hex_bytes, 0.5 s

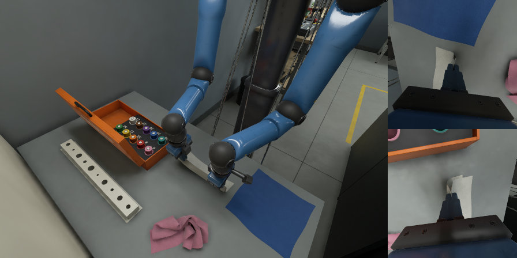R -21 633 495, 13 98 17, 62 -21 75, 2. L 127 632 373, 14 98 17, -62 22 -76, 2. Base. Camera 701, 3 69 73, 100 -4 0

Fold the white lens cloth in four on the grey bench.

80162A8F070B7F77FBFD28019E38ED8FB8127FBF65800800800
